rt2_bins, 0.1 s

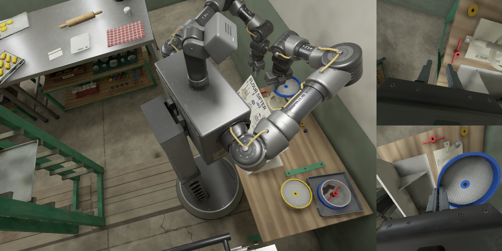R 463 25 239, 0 0 -100, 97 -26 0, 4. L 511 229 133, 0 0 -100, -26 -97 0, 36. Base. Camera -109 -432 1154, 10 48 -87, 87 -46 -15

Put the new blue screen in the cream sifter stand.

0 129 128 115 128 128 128 255 128 128 128 128 128 128 172 128 128 128
